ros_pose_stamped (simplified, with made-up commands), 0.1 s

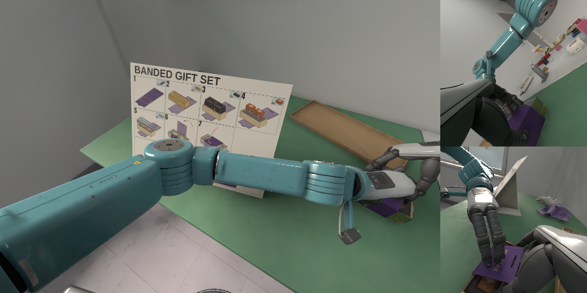R 501 -336 49, -41 21 -88, 46 89 0, 55, tips 15 -1 124, 15 95 125, 7 44 74. L 457 -309 50, 24 -50 -83, -25 79 -55, 42, tips 15 -19 124, 21 -75 126, 4 -76 126. Base. Camera 210 18 415, 65 15 -74, 22 -98 0
right_pose: {position: {x: 0.5011, y: -0.3362, z: 0.0492}, orientation: {x: -0.232, y: -0.943, z: -0.056, w: 0.233}}
right_gripper: {position: 0.0547}
right_thumb: {thumb_x: 0.0152, thumb_y: -0.0006, thumb_z: 0.1240}
right_index: {index_x: 0.0150, index_y: 0.0946, index_z: 0.1255}
right_middle: {middle_x: 0.0065, middle_y: 0.0436, middle_z: 0.0739}
left_pose: {position: {x: 0.4569, y: -0.3090, z: 0.0504}, orientation: {x: -0.158, y: 0.943, z: -0.280, w: 0.083}}
left_gripper: {position: 0.0418}
left_thumb: {thumb_x: 0.0152, thumb_y: -0.0185, thumb_z: 0.1241}
left_index: {index_x: 0.0206, index_y: -0.0750, index_z: 0.1259}
left_middle: {middle_x: 0.0040, middle_y: -0.0757, middle_z: 0.1256}
base: {forward: 0.0000, left: 0.0000, turn_left: 0.000}

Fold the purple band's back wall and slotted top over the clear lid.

right_pose: {position: {x: 0.5008, y: -0.3364, z: 0.0463}, orientation: {x: -0.232, y: -0.943, z: -0.054, w: 0.234}}
right_thumb: {thumb_x: 0.0131, thumb_y: 0.0000, thumb_z: 0.1244}
right_index: {index_x: 0.0149, index_y: 0.0946, index_z: 0.1245}
right_middle: {middle_x: 0.0065, middle_y: 0.0438, middle_z: 0.0737}
left_pose: {position: {x: 0.4592, y: -0.3105, z: 0.0397}, orientation: {x: -0.185, y: 0.940, z: -0.276, w: 0.071}}
left_thumb: {thumb_x: 0.0149, thumb_y: -0.0186, thumb_z: 0.1239}
left_index: {index_x: 0.0207, index_y: -0.0749, index_z: 0.1259}
left_middle: {middle_x: 0.0040, middle_y: -0.0756, middle_z: 0.1246}
base: {forward: -0.0002, left: 0.0000, turn_left: 0.000}
